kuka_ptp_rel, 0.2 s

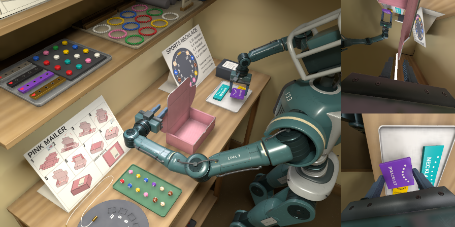R joints 96 64 -122 97 90 -63 -72, 434 -374 60, -1 1 -100, 97 23 -1, 76. L joints 61 34 -53 45 151 -86 86, 587 176 255, 0 -100 1, 100 0 1, 28. Torso joints 425. Base. Camera 30 980 1098, 40 -63 -66, -84 -54 0

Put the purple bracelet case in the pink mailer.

R: PTP_REL {A1 0.65, A2 0.44, A3 0.48, A4 0.53, A5 0.14, A6 -1.06, A7 0.01}
R: GRIP(73.0)
